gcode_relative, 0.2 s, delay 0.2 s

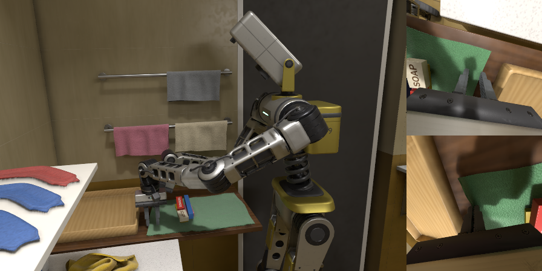R 554 -109 26, 37 6 -93, -92 -13 -38, 2. L 536 36 25, 0 0 -100, 99 15 0, 25. Base. Camera 361 1012 571, -2 -97 -23, -100 3 -3

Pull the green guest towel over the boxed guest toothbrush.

T1 G91 G1 X0.0 Y0.0 Z0.0 A0.0 B0.0 C0.0 S0.0
